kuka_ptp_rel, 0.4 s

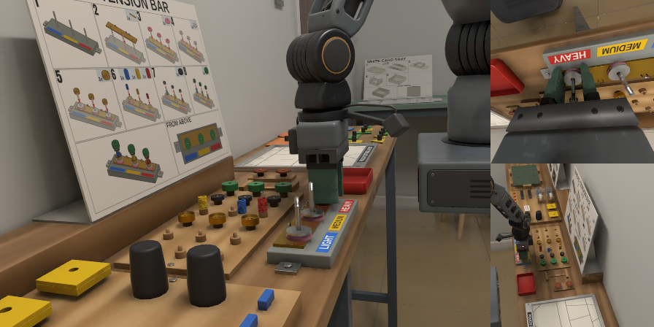R joints -49 25 124 1 32 49, 303 279 29, -1 0 -100, 2 100 0, 29. Torso joints 483. Camera 182 906 202, 36 -91 -19, -93 -35 -8

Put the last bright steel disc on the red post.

GRIP(38.6)
